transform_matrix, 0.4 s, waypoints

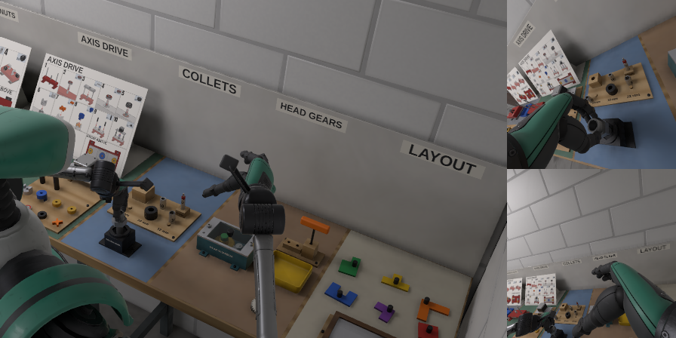R 432 -43 483, -4 85 -52, 94 21 27, 96, tips 15 -12 123, 21 106 124, 4 106 125, -13 107 122, -28 104 102. L 405 361 118, 0 1 -100, -63 -78 -1, 21, tips 15 -29 124, 24 -65 125, 7 -65 126, -10 -42 56, -22 -42 51. Base. Camera -178 -760 1148, 57 60 -57, 77 -63 10
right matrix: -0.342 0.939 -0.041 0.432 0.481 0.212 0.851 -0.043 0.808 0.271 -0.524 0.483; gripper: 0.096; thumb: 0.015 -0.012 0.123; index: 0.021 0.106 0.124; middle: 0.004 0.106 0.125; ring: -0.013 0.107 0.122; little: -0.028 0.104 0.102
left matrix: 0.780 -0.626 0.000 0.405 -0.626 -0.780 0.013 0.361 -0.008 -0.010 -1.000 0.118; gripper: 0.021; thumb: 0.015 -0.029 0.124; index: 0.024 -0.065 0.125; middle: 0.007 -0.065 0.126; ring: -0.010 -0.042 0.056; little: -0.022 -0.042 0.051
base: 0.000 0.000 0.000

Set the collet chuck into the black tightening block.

right matrix: -0.342 0.939 -0.041 0.431 0.481 0.212 0.851 -0.043 0.808 0.271 -0.524 0.483
left matrix: 0.780 -0.626 0.001 0.404 -0.626 -0.780 0.012 0.361 -0.007 -0.010 -1.000 0.107; gripper: 0.006; thumb: 0.017 -0.041 0.121; index: 0.023 -0.059 0.123; middle: 0.006 -0.059 0.124; ring: -0.010 -0.043 0.056; little: -0.021 -0.041 0.051
